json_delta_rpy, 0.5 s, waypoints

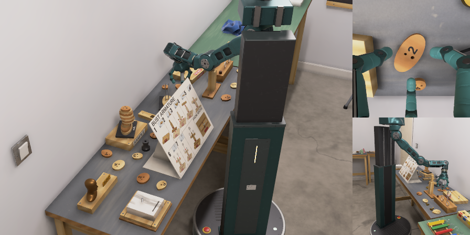R 461 325 45, 0 0 -100, -58 82 0, 71, tips 0 -44 152, 38 22 152, -38 22 152. Base. Camera -1771 415 1409, 81 -2 -58, -3 -100 0

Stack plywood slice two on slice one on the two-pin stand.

{"arm": {"position": {"x": 0.0, "y": 2.3, "z": -30.9}, "rotation": {"roll": 0.1, "pitch": -0.1, "yaw": 0.0}, "grip": 0.43, "thumb": {"thumb_x": 0.0, "thumb_y": 2.8, "thumb_z": 0.0}, "index": {"index_x": -2.3, "index_y": -1.7, "index_z": 0.0}, "middle": {"middle_x": 2.3, "middle_y": -0.8, "middle_z": 0.0}}, "base": {"forward": -0.2, "left": 0.0, "turn_left": 0.0}}
